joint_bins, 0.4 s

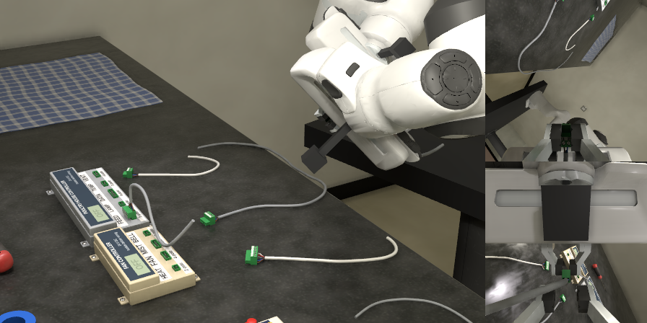R joints 10 23 30 103 -114 28 -117, 661 83 227, 89 24 -39, 46 -51 72, 22. L joints -44 72 85 90 -11 61 -135, 703 96 210, -22 -86 -47, 46 -51 72, 9. Camera 1434 773 598, -58 -70 -42, -76 65 -2

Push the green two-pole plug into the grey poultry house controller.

129 132 128 123 128 129 126 71 128 128 128 128 128 128 128 1
